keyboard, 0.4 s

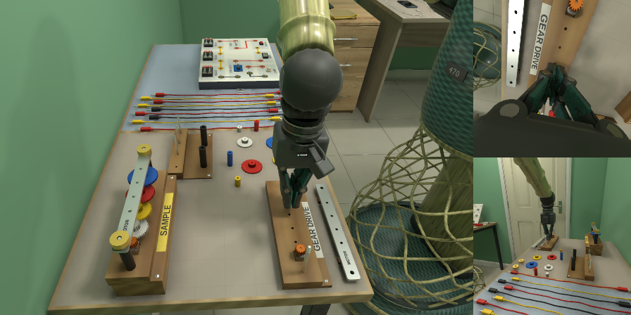R 104 435 407, 0 100 0, -100 0 -5, 3. Camera 499, 0 65 76, 100 -1 0

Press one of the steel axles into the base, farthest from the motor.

> r3 s1 x3
